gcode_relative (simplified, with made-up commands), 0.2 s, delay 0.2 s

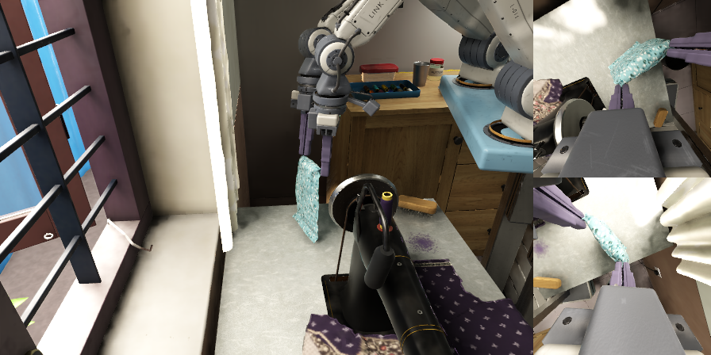R 725 184 943, 6 24 -97, 97 -24 0, 1. L 667 274 943, 3 0 -100, -4 -100 -1, 1. Camera 607 1004 1349, 22 -84 -50, -97 -23 -4

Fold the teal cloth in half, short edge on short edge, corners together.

T1 G91 G1 X-14.9 Y-11.6 Z6.9 A-0.4 B0.2 C0.0 S0.0
T2 G91 G1 X-14.0 Y-12.3 Z6.6 A-0.3 B0.8 C-0.9 S0.0
